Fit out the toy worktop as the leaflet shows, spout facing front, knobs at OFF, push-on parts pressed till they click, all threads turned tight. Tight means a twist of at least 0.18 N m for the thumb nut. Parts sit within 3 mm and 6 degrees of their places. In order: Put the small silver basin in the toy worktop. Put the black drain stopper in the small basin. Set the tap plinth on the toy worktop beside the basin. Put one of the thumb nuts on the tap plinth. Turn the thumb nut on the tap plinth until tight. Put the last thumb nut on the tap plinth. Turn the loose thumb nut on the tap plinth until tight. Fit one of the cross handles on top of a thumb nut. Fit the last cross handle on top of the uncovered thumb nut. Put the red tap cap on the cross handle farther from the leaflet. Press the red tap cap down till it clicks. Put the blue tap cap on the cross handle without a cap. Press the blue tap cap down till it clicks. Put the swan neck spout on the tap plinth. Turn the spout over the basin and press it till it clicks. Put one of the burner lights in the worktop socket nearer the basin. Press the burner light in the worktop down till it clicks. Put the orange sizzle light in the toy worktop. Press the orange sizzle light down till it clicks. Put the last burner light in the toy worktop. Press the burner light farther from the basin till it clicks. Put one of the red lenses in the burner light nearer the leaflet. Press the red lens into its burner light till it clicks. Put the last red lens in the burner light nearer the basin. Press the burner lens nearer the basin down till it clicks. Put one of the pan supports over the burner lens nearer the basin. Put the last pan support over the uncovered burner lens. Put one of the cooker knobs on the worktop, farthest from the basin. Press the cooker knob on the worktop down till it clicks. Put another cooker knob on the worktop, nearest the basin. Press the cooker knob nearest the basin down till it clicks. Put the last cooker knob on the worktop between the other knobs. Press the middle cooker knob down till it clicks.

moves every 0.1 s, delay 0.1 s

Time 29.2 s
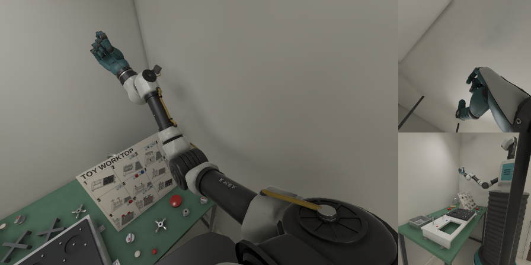C544 R417531391458409491444518581028t516518607i516576607m506544574r490540566l479539560e493596310 E470544

R479544501521511469500
R482547502521511468500
R485549503520509468500
R487552504519508468500
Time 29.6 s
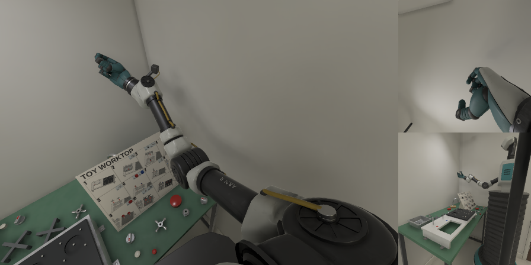C544 R408550391424439479463514592028t516518607i516576607m506544574r490540566l479539560e493597310 E470544

R491553504519506468500
R494555504519505468500
R498557504519504467500
R503558505518502467500
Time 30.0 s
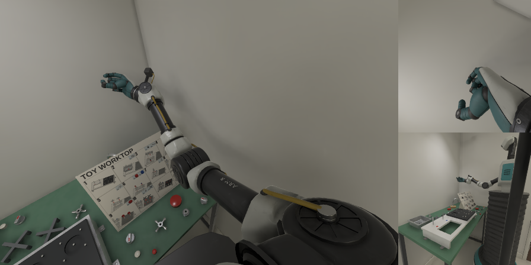C544 R404574393405483475475502597028t516518607i516576607m506544574r490540566l479539560e494596311 E470544

R507558505517501466500
R512557505516500466500
R515557503515499466500
R518557502514498466500
